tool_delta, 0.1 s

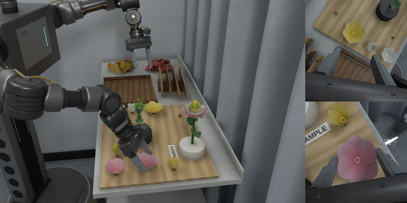R -31 707 781, 50 86 -10, -19 0 -98, 77. L -51 529 1239, 19 89 -41, -90 0 -43, 62. Camera 766, 0 51 86, 100 1 0

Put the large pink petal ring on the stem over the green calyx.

R502500497500500500499 L500500500
